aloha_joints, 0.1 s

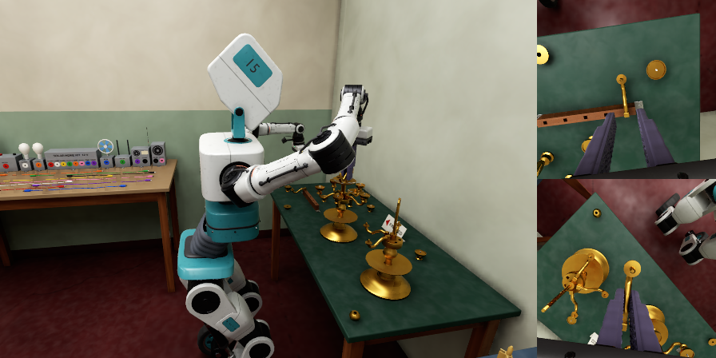R joints 130 42 -93 97 122 -104 20, 410 -185 410, 6 6 -100, -64 77 0, 9. L joints 100 66 -105 53 98 -83 -14, 503 606 160, 9 0 -100, 0 100 0, 32. Torso joints 304. Base. Camera -46 -1077 741, 20 92 -34, 98 -20 2
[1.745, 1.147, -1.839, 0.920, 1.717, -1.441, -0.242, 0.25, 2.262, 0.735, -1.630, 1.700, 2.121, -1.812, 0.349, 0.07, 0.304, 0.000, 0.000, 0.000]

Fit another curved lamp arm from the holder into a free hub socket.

[1.745, 1.147, -1.840, 0.920, 1.717, -1.441, -0.242, 0.25, 2.160, 0.796, -1.632, 1.687, 2.030, -1.788, 0.094, 0.00, 0.304, 0.000, 0.000, 0.000]
